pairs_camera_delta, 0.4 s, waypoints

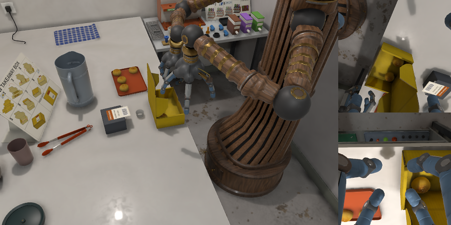R 11 -190 1594, -11 74 67, -51 54 -67, 62, tips 0 -41 178, 40 0 179, 0 41 178, -40 0 179. L 82 -87 1227, -1 68 73, -9 73 -68, 195, tips 0 109 179, 110 0 179, 0 -110 179, -110 0 179. Base. Camera 1836, 0 -72 -69

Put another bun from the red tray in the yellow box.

R: position x=-52 y=-39 z=+52 rotation rx=+0.8 ry=+0.9 rz=-3.1 grip=+4 thumb thumb_x=+0 thumb_y=-2 thumb_z=+0 index index_x=+2 index_y=+0 index_z=+0 middle middle_x=+0 middle_y=+2 middle_z=+0 ring ring_x=-2 ring_y=+0 ring_z=+0 | L: position x=+0 y=+0 z=+0 thumb thumb_x=+0 thumb_y=+0 thumb_z=+0 index index_x=+0 index_y=+0 index_z=+0 middle middle_x=+0 middle_y=+0 middle_z=+0 ring ring_x=+0 ring_y=+0 ring_z=+0 | base forward=+0 left=+0 turn_left=+0.0
